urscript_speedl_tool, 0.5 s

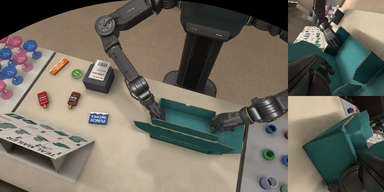R 39 924 382, -12 91 -40, 95 -1 -30, 6, tips 11 28 104, 18 45 106, 3 47 104, -10 47 102, -23 46 92. L 293 829 309, -13 96 -25, 97 8 -22, 25, tips 14 -13 91, 13 -65 91, 5 -36 62, -9 -34 55, -18 -33 50. Base. Camera 942, -2 87 49, 100 2 0

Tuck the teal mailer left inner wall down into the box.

speedl(in_tool([0.001, -0.002, -0.001, -0.06, -0.01, 0.00]), a=5) # right
rq_move(255) # right
set_thumb([0.004, 0.030, -0.018]) # right
set_index([-0.002, -0.016, -0.010]) # right
set_middle([0.002, -0.009, -0.006]) # right
set_ring([-0.001, -0.006, -0.002]) # right
set_little([0.002, -0.003, -0.002]) # right
speedl(in_tool([0.000, 0.000, 0.000, 0.00, 0.00, 0.00]), a=5) # left
rq_move(175) # left
set_thumb([0.000, 0.000, 0.000]) # left
set_index([0.000, 0.000, 0.000]) # left
set_middle([0.000, 0.000, 0.000]) # left
set_ring([0.000, 0.000, 0.000]) # left
set_little([0.000, 0.000, 0.000]) # left
set_base([0.000, 0.000, 0.000])
